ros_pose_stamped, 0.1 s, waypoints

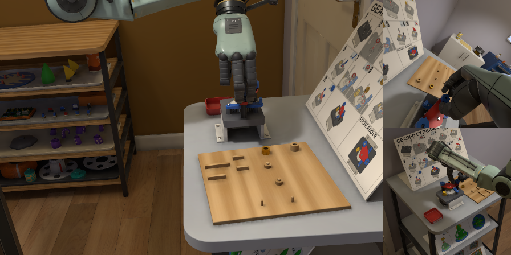R 522 -120 124, 1 0 -100, -34 -94 0, 26, tips 20 33 148, 31 78 150, 8 79 149, -13 48 79. Camera 193 -927 483, 22 86 -45, 96 -28 -7
pose: {position: {x: 0.5224, y: -0.1201, z: 0.1237}, orientation: {x: 0.985, y: -0.173, z: 0.006, w: 0.001}}
gripper: {position: 0.0260}
thumb: {thumb_x: 0.0200, thumb_y: 0.0332, thumb_z: 0.1485}
index: {index_x: 0.0309, index_y: 0.0777, index_z: 0.1500}
middle: {middle_x: 0.0079, middle_y: 0.0791, middle_z: 0.1494}
ring: {ring_x: -0.0134, ring_y: 0.0481, ring_z: 0.0794}

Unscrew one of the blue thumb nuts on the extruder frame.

pose: {position: {x: 0.5209, y: -0.1204, z: 0.1236}, orientation: {x: 0.984, y: -0.179, z: 0.001, w: -0.002}}
gripper: {position: 0.0172}
thumb: {thumb_x: 0.0199, thumb_y: 0.0363, thumb_z: 0.1485}
index: {index_x: 0.0309, index_y: 0.0712, index_z: 0.1500}
middle: {middle_x: 0.0079, middle_y: 0.0739, middle_z: 0.1495}
ring: {ring_x: -0.0134, ring_y: 0.0483, ring_z: 0.0788}
